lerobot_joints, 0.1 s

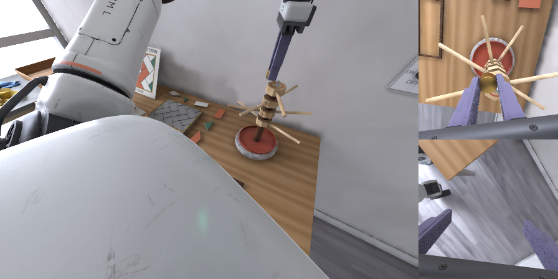R joints 95 42 -72 95 96 -111 -13, 471 -216 290, 0 0 -100, 93 -37 0, 128. L joints 129 33 -126 63 -56 95 151, 550 303 355, 0 0 -100, 77 64 0, 29. Torso joints 391. Base. Head 53 49. Camera 118 62 557, 40 53 -75, 80 -61 0
{"right_j1.pos": 94.5, "right_j2.pos": 41.6, "right_j3.pos": -71.8, "right_j4.pos": 94.9, "right_j5.pos": 95.6, "right_j6.pos": -110.7, "right_j7.pos": -13.2, "right_grip.pos": 100, "left_j1.pos": 129.2, "left_j2.pos": 32.8, "left_j3.pos": -125.9, "left_j4.pos": 62.9, "left_j5.pos": -56.4, "left_j6.pos": 94.8, "left_j7.pos": 150.7, "left_grip.pos": 23, "t1.pos": 390.9, "forward.pos": 0.0, "left.pos": 0.0, "turn_left.pos": 0.0, "pan.pos": 52.7, "tilt.pos": 48.6}

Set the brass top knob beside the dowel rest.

{"right_j1.pos": 94.6, "right_j2.pos": 41.6, "right_j3.pos": -71.8, "right_j4.pos": 94.8, "right_j5.pos": 95.6, "right_j6.pos": -110.7, "right_j7.pos": -13.2, "right_grip.pos": 100, "left_j1.pos": 132.1, "left_j2.pos": 42.8, "left_j3.pos": -127.8, "left_j4.pos": 79.3, "left_j5.pos": -59.6, "left_j6.pos": 90.0, "left_j7.pos": 149.9, "left_grip.pos": 0, "t1.pos": 390.6, "forward.pos": -0.1, "left.pos": 0.0, "turn_left.pos": 0.0, "pan.pos": 52.7, "tilt.pos": 48.6}
